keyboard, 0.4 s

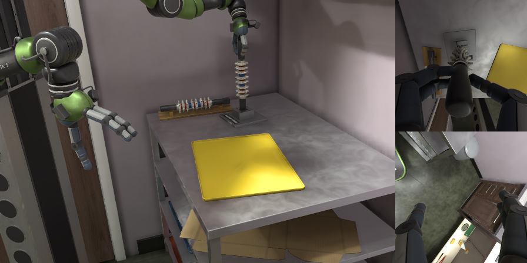R -226 356 772, 54 82 -18, 78 -57 -25, 126, tips 0 -75 146, 12 74 147, -12 74 147. L 153 356 1595, 0 100 0, 19 0 -98, 20, tips 0 19 128, 12 -19 130, -12 -19 130. Base. Camera 1435, -3 39 92, 100 7 0

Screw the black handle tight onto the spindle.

L> a1 z5 thumb 0 9 3 index 0 -8 2 middle 0 -7 2
